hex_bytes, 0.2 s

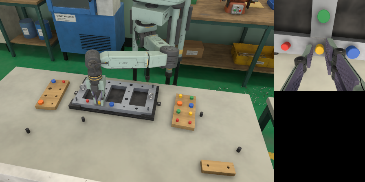R -189 748 787, 0 100 0, 100 0 -9, 24. Base. Camera 806, 0 66 76, 100 -1 0

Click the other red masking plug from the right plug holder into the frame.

7FC7FA782800800800C06800800800
